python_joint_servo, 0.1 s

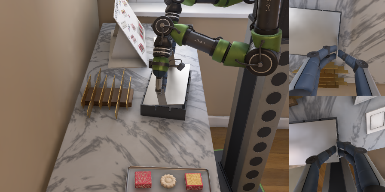R joints -10 -34 131 32 -79 117, 260 -137 996, -2 -5 -100, -31 -95 5, 0, tips 0 -7 144, 12 7 146, -12 7 146. L joints -31 -14 115 -38 -107 -87, 347 123 982, -2 -5 -100, 32 95 -5, 0, tips 0 7 144, 12 -6 146, -12 -6 146. Torso joints 806. Base. Camera 535 1150 1725, -10 -80 -59, -99 12 0
right.servo_j([-0.180, -0.598, 2.294, 0.566, -1.385, 2.051])
right.gripper.move(0.000)
right.move_thumb(0.000, -0.007, 0.144)
right.move_index(0.012, 0.007, 0.146)
right.move_middle(-0.012, 0.007, 0.146)
left.servo_j([-0.550, -0.236, 2.013, -0.661, -1.872, -1.517])
left.gripper.move(0.000)
left.move_thumb(0.000, 0.007, 0.144)
left.move_index(0.012, -0.006, 0.146)
left.move_middle(-0.012, -0.006, 0.146)
torso.move(0.806)
base.move(0.000, 0.000, 0.000)

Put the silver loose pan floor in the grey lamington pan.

right.servo_j([-0.176, -0.594, 2.266, 0.573, -1.365, 2.032])
right.move_thumb(0.000, 0.020, 0.127)
right.move_index(0.012, -0.017, 0.132)
right.move_middle(-0.012, -0.017, 0.132)
left.servo_j([-0.546, -0.239, 1.991, -0.658, -1.852, -1.505])
left.move_thumb(0.000, -0.020, 0.127)
left.move_index(0.012, 0.017, 0.133)
left.move_middle(-0.012, 0.015, 0.134)
base.move(0.000, 0.000, 0.001)
